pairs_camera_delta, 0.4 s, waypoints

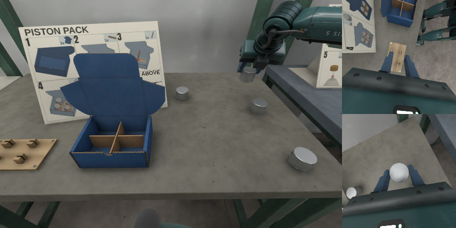R 280 -160 562, 12 25 96, 98 12 -15, 49. L -411 -51 307, 43 69 58, 1 64 -77, 30. Base. Head -7 40. Camera 1192, 0 -76 -65

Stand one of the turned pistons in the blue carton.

R: position x=-106 y=+69 z=-82 rotation rx=-0.1 ry=-2.4 rz=-2.1 grip=-10 | L: position x=+0 y=+0 z=+0 rotation rx=+0.1 ry=+0.0 rz=+0.0 | base forward=+0 left=+0 turn_left=+0.0 | head pan=+0.1 tilt=+0.0
